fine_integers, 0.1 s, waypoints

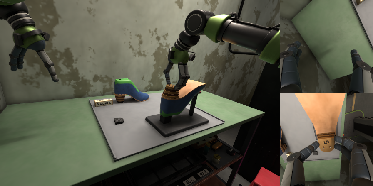R 410 -217 209, -1 1 -100, -98 18 1, 38, tips 0 -27 145, 12 28 146, -12 28 146. L 690 223 227, 25 -2 -97, -72 -67 -18, 126, tips 0 75 145, 12 -74 147, -12 -74 147. Base. Camera 96 241 342, 71 -62 -33, -64 -77 9
41018,-21732,20906,-20168,24079,255,3777,0,-2704,14475,1152,2794,14635,-1151,2772,14619,69040,22281,22689,-27681,12349,-3649,12610,0,7518,14543,1151,-7408,14653,-1152,-7408,14653,0,0,0

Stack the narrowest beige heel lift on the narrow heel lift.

40975,-21758,20865,-20191,24104,117,4112,0,-2943,14494,1151,2997,14638,-1152,2992,14631,69036,22355,22702,-27675,12346,-3662,12610,0,7519,14542,1151,-7410,14652,-1152,-7410,14652,-60,-52,-3
